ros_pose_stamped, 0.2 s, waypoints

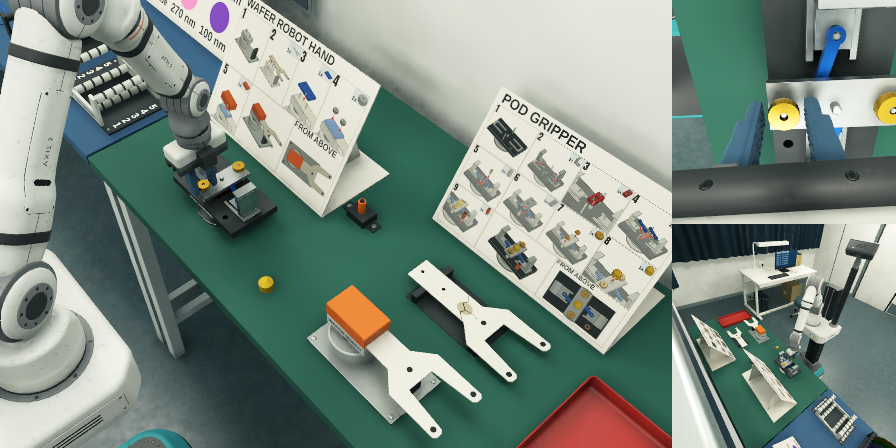R 481 192 94, 0 0 -100, 100 4 0, 31. Base. Camera 24 -737 1142, 42 49 -76, 75 -66 0
pose: {position: {x: 0.4809, y: 0.1918, z: 0.0936}, orientation: {x: 0.693, y: 0.721, z: -0.001, w: 0.001}}
gripper: {position: 0.0315}
base: {forward: 0.0000, left: 0.0000, turn_left: 0.000}

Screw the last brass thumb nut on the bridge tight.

pose: {position: {x: 0.4810, y: 0.1919, z: 0.0944}, orientation: {x: 0.498, y: 0.867, z: -0.005, w: 0.002}}
